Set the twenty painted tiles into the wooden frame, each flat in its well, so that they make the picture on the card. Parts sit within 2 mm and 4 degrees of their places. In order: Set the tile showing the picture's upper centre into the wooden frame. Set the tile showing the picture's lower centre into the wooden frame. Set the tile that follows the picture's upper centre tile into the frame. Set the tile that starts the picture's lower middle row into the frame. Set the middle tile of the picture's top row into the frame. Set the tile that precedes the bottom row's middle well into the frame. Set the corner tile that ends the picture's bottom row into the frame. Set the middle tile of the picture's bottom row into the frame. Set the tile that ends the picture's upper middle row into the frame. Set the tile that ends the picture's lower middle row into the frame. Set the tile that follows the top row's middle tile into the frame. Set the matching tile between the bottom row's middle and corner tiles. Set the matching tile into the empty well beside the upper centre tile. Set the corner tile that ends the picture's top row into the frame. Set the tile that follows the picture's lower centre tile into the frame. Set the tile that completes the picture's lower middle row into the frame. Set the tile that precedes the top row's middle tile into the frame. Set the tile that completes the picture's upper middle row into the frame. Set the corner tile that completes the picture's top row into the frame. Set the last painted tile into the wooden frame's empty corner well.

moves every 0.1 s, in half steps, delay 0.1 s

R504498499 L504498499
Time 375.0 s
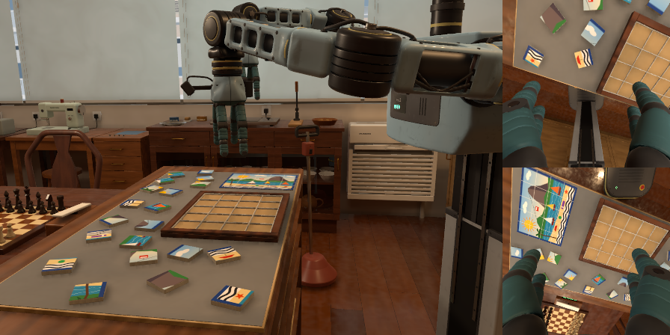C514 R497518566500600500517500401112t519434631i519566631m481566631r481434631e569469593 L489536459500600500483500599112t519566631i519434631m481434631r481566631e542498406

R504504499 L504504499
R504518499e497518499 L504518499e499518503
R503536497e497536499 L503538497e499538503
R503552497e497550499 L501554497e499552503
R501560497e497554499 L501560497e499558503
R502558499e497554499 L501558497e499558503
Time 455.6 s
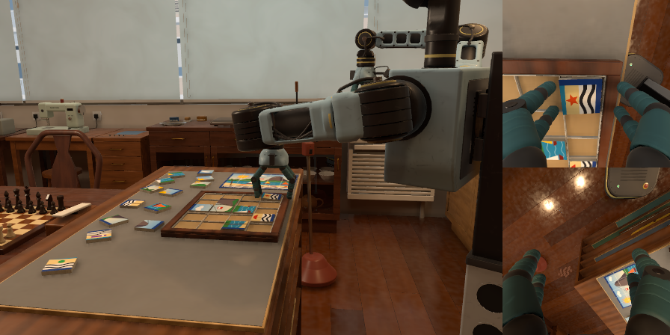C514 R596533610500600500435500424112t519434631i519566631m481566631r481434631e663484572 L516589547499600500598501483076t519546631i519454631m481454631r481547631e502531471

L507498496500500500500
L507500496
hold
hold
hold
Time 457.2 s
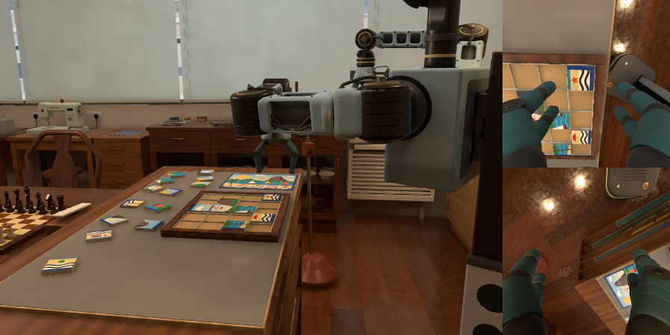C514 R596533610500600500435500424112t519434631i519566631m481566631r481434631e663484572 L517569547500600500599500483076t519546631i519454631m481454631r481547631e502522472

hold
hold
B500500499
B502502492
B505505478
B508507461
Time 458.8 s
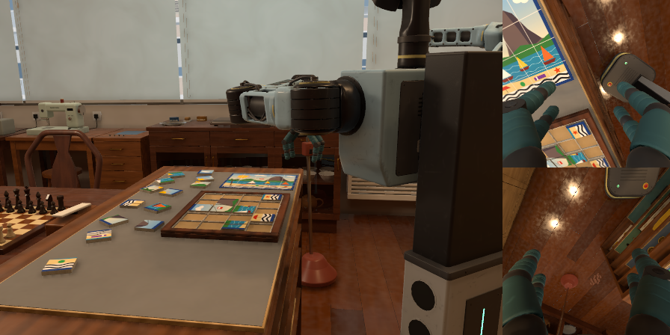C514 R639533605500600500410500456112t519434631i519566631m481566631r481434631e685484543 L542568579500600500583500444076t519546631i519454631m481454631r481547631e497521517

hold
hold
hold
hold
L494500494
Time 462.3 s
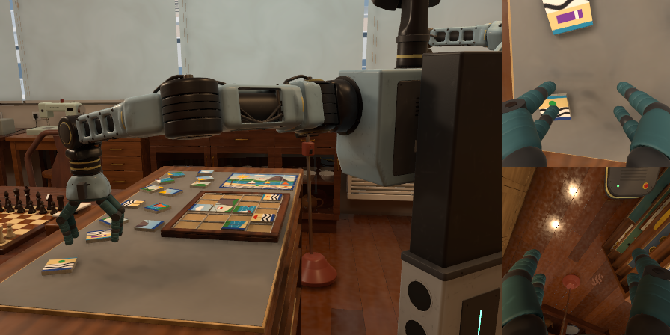C514 R640533604500600500409500458112t519434631i519566631m481566631r481434631e685484542 L413584457501600501600499508076t519546631i519454631m481454631r481547631e476515416

L442508444499490503500
L468504469
L485502486
L496500495
hold
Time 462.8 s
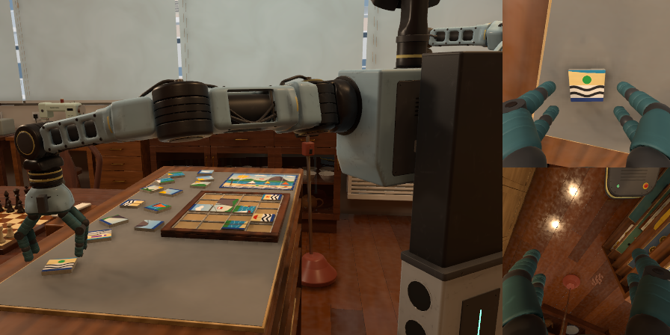C514 R640533604500600500409500458112t519434631i519566631m481566631r481434631e685484542 L401586445501600500599499515076t519546631i519454631m481454631r481547631e472517421

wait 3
L504498501
hold
L504498501
hold
hold
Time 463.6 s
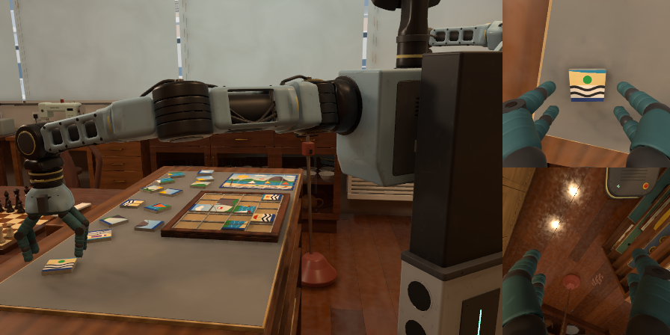C514 R640533604500600500409500458112t519434631i519566631m481566631r481434631e685484542 L401586445500600500599500515076t519546631i519454631m481454631r481547631e472517421

L503510503t500495500i500505500m500505500r500494500
L504522505m500506500
L504532507t500495500i500505500r500494500
L504534507500498500500t500495500i500505500m500506500r500494500
L504528505t500495500i500505500m500505500r500495500
L503520501t500495500i500505500m500505500r500495500
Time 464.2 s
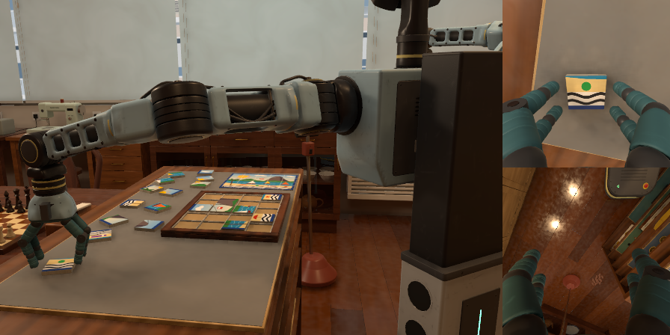C514 R640533604500600500409500458112t519434631i519566631m481566631r481434631e685484542 L401591447500600500599500515065t519541631i519459631m481460631r481540631e471517422

Lt500495500i500505500m500505500r500495500
Lt500495500i500505500m500505500r500495500
Lt500495500i500505500m500505500r500495500
Lt500495500i500505500m500500501r500500501
Lt500498500i500504500m500504500r500496500
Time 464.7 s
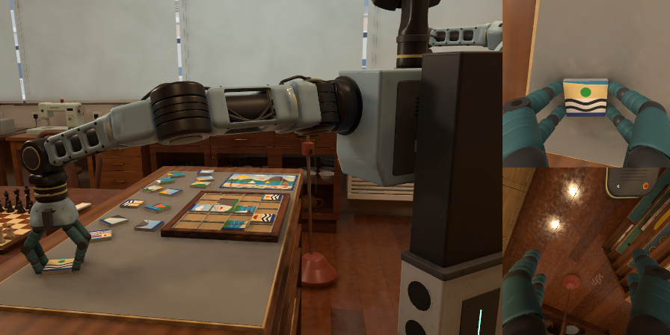C514 R640533604500600500409500458112t519434631i519566631m481566631r481434631e685484542 L402593447500600500599500516053t519533631i519464631m481465631r481535631e471518423

Lt500493498i500512498m500512498r500488498
Lt500488498i500519497m500520496r500480496
Lt500487497i500521496m500522495r500479495
Li500521496
hold
L502494499m500522495
L502486499
L510472503500498500500
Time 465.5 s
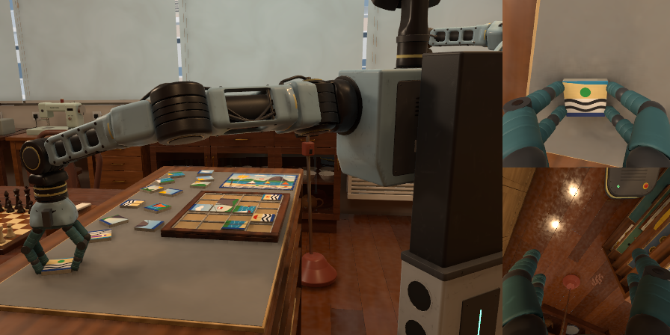C514 R640533604500600500409500458112t519434631i519566631m481566631r481434631e685484542 L401593447500600500599500516050t519532630i519465631m481466631r481533631e471518423

L520460510500494500500
L543454527501486502500
L574458549500476500500e533490455
L606470569500466500500
L629482585502458499500
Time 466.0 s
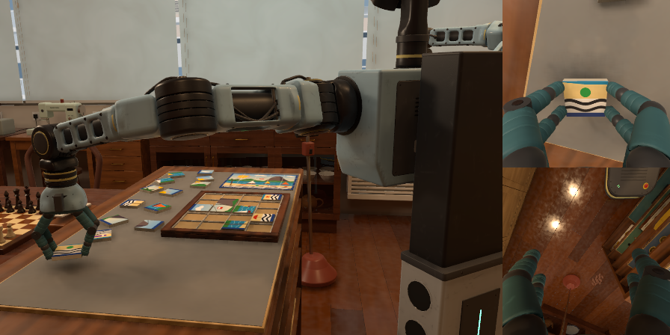C514 R640533604500600500409500458112t519434631i519566631m481566631r481434631e685484542 L407586451500600500597501523050t519532630i519465631m481466631r481533631e475515417

L643492595502452499500
L650498598501450497500
L653500600501450497500e509494490
L653500600501450497500e497502503
L651498600503450497500e486508513
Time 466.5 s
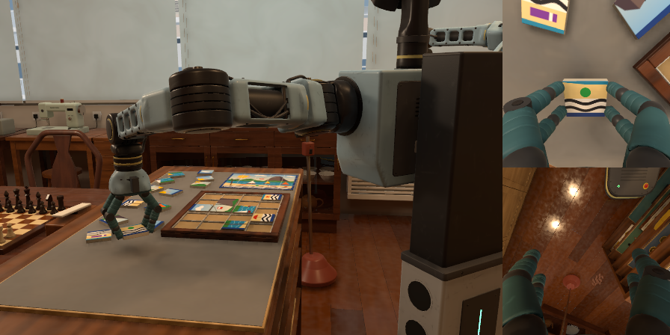C514 R640533604500600500409500458112t519434631i519566631m481566631r481434631e685484542 L437584471499600499584501554050t519532630i519465631m481466631r481533631e481512411

L651498600503450497500e471510533
L651498600501450497500e457518549
L653500600501450497500
L653500600501450497500
L652500598501450497500
